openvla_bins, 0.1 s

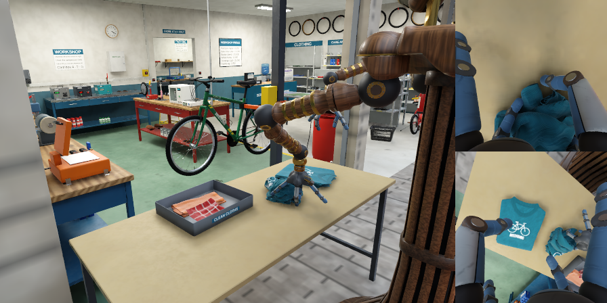R 602 -153 1856, 2 96 29, -87 16 -46, 110, tips 0 -65 179, 146 0 158, 0 65 179, -146 0 158. L 393 272 1707, 3 96 29, -37 28 -89, 59, tips 0 40 179, 145 0 158, 0 -39 179, -146 0 157. Base. Camera 789, -3 -96 -29

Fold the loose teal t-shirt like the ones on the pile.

128 128 128 128 128 128 144 128 128 128 128 128 128 128 128 128 128 128 128 127 128 128 128 128 128 69 128 126 128 128 128 128 128 130 128 128 128 128 128 128 128
